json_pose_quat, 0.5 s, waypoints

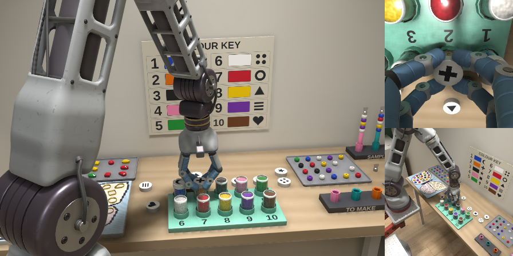R 620 -255 60, 0 -2 -100, 3 100 -2, 6, tips 20 -11 144, 18 11 144, -18 11 144, -18 -12 144. Camera -156 -170 537, 92 -8 -39, -10 -99 -3
{"arm": {"position": [0.620, -0.255, 0.060], "rotation": [0.001, 0.016, 1.000, -0.011], "gripper": 0.006, "thumb": [0.020, -0.011, 0.144], "index": [0.018, 0.011, 0.144], "middle": [-0.018, 0.011, 0.144], "ring": [-0.018, -0.012, 0.144]}}

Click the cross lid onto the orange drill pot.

{"arm": {"position": [0.620, -0.255, 0.062], "rotation": [-0.001, 0.016, 1.000, -0.010], "gripper": 0.009, "thumb": [0.020, -0.012, 0.145], "index": [0.018, 0.013, 0.144], "middle": [-0.018, 0.012, 0.144], "ring": [-0.018, -0.014, 0.144]}}
